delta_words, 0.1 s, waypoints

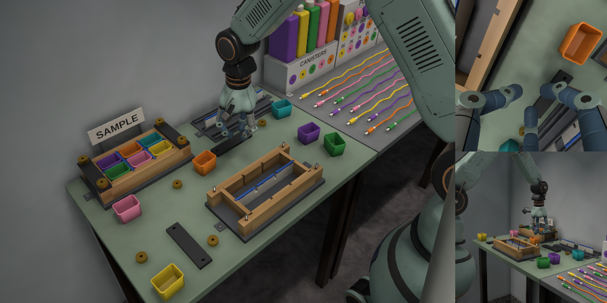R -2 609 749, -2 100 2, -66 -3 75, 26, tips 0 -21 146, 18 10 147, -18 10 146. Base. Camera 1496, -3 67 74, 100 5 0

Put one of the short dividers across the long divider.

R left 61 up 1 away 122 tipaway 1 tipleft 2 open 1i500500500m501500500 B500500500
